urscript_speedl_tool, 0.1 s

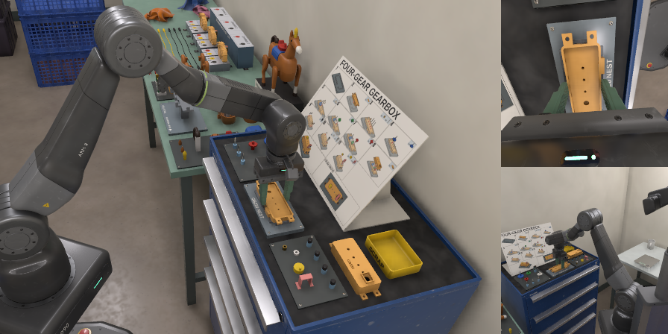R 105 731 803, 0 100 0, -95 0 -31, 53. Base. Camera 771, 4 62 78, 100 -6 0

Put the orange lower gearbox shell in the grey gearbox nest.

speedl(in_tool([-0.001, 0.001, 0.040, 0.00, 0.00, 0.00]), a=5)
rq_move(156)
set_base([0.000, 0.000, 0.00])
